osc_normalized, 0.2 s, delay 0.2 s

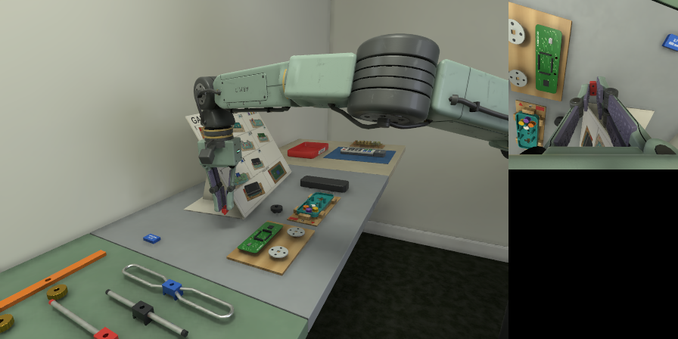R 821 -67 77, -1 1 -100, 99 -14 -1, 12. Base. Camera 657 561 342, 14 -95 -28, -99 -13 -4

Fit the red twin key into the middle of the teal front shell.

[-0.113, -0.077, 0.007, -0.010, 0.064, -0.531, 0.85, 0.000, 0.000, 0.000]
